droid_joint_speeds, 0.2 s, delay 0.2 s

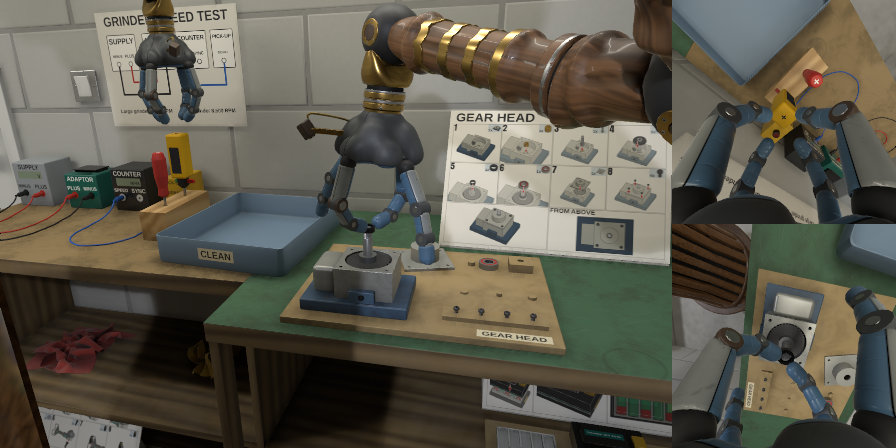R joints 50 42 -95 110 50 -98 84, 533 -77 994, -7 11 -99, 90 -41 -11, 17, tips 0 -18 163, 116 0 177, 0 19 162, -116 0 177. L joints 55 76 -88 70 76 -86 24, 776 513 1131, 0 0 -100, -99 -16 0, 52, tips 0 36 179, 36 0 179, 0 -35 178, -35 0 179. Torso joints 581. Base. Camera -123 -333 1251, 85 41 -33, 42 -91 -4

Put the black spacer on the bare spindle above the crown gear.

[0.03, -0.04, -0.09, -0.11, -0.07, 0.12, -0.06, 0.99, 0.000, 0.000, 0.000, 0.000, 0.000, 0.000, 0.000, 0.000, 0.000, 0.000, 0.000, 0.000, 0.00, 0.00, 0.00, 0.00, 0.00, 0.00, 0.00, 0.73, 0.000, 0.000, 0.000, 0.000, 0.000, 0.000, 0.000, 0.000, 0.000, 0.000, 0.000, 0.000, 0.001, 0.000, 0.000, 0.00]
